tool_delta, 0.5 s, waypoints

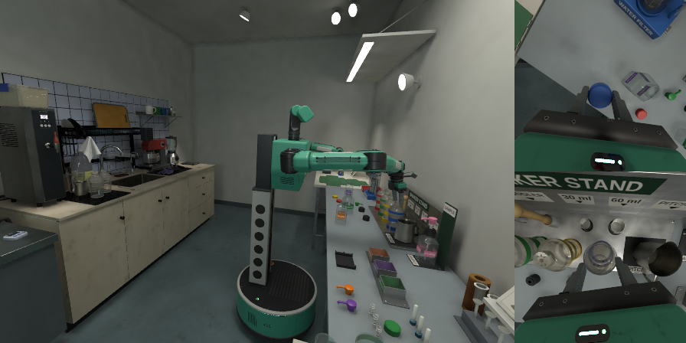R 859 412 1302, 22 98 -1, -4 0 -100, 56. L 778 409 2036, 19 98 5, 20 1 -98, 43. Base. Camera 605, 1 20 98, 100 -4 0

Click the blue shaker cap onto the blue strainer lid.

R451596480497494547510 L495608478497500512488 B500500500
